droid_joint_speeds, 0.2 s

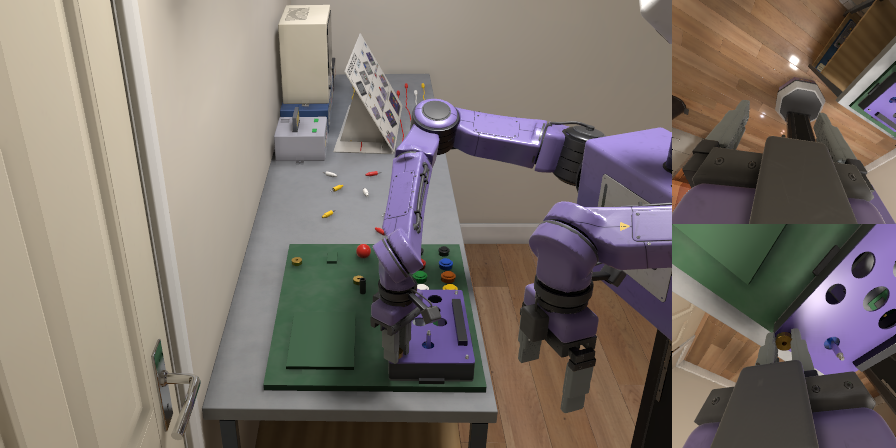R joints 102 37 63 101 -60 -82 144, 495 -143 75, 0 0 -100, -87 -50 0, 22. L joints 162 42 30 112 -18 -93 65, 439 242 307, 0 0 -100, 0 -100 0, 94. Torso joints 744. Base. Camera 939 897 982, -27 -83 -49, -95 32 -2

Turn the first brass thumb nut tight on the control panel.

[-0.01, 0.00, 0.01, 0.00, 0.00, -0.01, 0.01, 1.00, 0.00, 0.00, 0.00, 0.00, 0.00, 0.00, 0.00, 0.00, 0.000, 0.000, 0.000, 0.00]
